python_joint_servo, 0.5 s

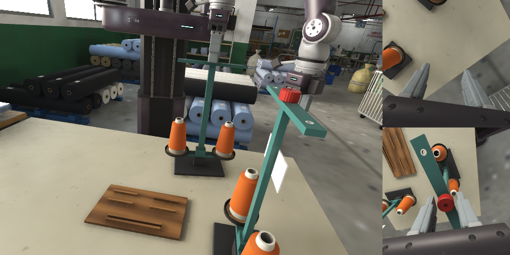R joints -55 26 30 88 0 36 -19, 296 144 392, 0 0 -100, -96 29 0, 38. L joints 24 45 30 83 1 22 -1, 435 356 269, 0 -1 -100, -40 92 -1, 60. Torso joints 949. Base. Camera 939 -12 460, -90 16 -42, 12 99 10
right.servo_j([-0.955, 0.447, 0.529, 1.540, 0.000, 0.626, -0.327])
right.gripper.move(0.038)
left.servo_j([0.421, 0.789, 0.521, 1.443, 0.015, 0.390, -0.022])
left.gripper.move(0.060)
torso.move(0.949)
base.move(0.000, 0.000, 0.000)

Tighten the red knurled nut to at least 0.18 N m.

right.servo_j([-0.953, 0.445, 0.530, 1.541, 0.007, 0.625, -1.450])
